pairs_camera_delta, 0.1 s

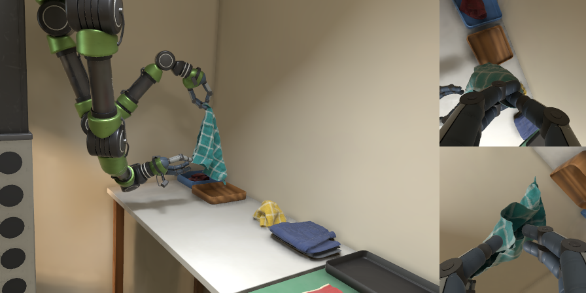R -126 66 1550, 88 -9 46, -33 58 75, 25, tips 0 -22 145, 12 20 147, -12 21 147. L -56 -167 1574, 38 81 44, 92 -39 -6, 0, tips 0 -1 144, 12 1 145, -12 -5 148. Base. Camera 1376, 6 -98 -20

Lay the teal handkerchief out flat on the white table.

R: position x=+13 y=-3 z=+6 grip=+1 thumb thumb_x=+0 thumb_y=+0 thumb_z=+0 index index_x=+0 index_y=+1 index_z=+0 middle middle_x=+0 middle_y=-1 middle_z=+0 | L: position x=+0 y=+0 z=+0 thumb thumb_x=+0 thumb_y=-23 thumb_z=-15 index index_x=+0 index_y=+18 index_z=-10 middle middle_x=+0 middle_y=+23 middle_z=-13 | base forward=+0 left=+0 turn_left=+0.0
